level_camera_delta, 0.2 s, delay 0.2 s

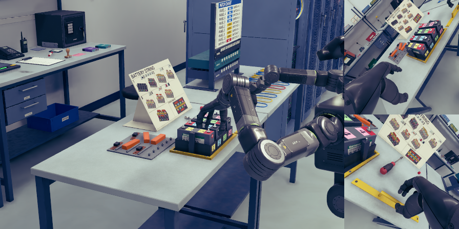R 373 720 2246, 0 100 0, -89 0 45, 26, tips 15 27 124, 23 69 125, 6 69 125, -10 40 66, -22 39 59. L 159 595 1628, -1 100 2, 61 2 -79, 76, tips 10 -18 125, 21 -102 125, 4 -115 124, -13 -111 121, -28 -80 109. Base. Camera 792, 0 31 95, 100 0 0

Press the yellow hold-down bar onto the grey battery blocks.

R500504498500500500501t500498500i501500501m500500501r500500500l500500500 L500500500t500500501i500498499m500500500r500500500l500500500 B500500500
